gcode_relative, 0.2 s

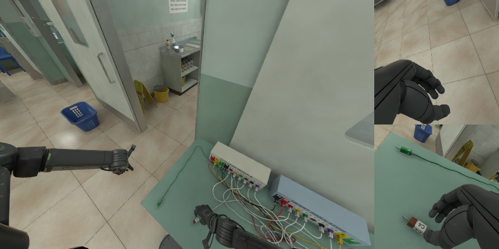R 241 -59 41, -8 14 -99, 87 49 0, 19, tips 12 24 104, 20 55 105, 5 55 105, -8 33 56, -18 33 50. L 432 311 172, 9 -29 -95, -25 -93 26, 17, tips 13 -24 105, 20 -54 105, 5 -54 105, -8 -33 56, -18 -33 50. Base. Camera 134 1 813, 70 0 -71, 1 -100 0

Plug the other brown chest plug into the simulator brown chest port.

T1 G91 G1 X-2.0 Y3.5 Z-13.3 A0.0 B0.0 C0.0 S18.9
T2 G91 G1 X0.0 Y0.0 Z0.0 A0.0 B0.0 C0.0 S16.7
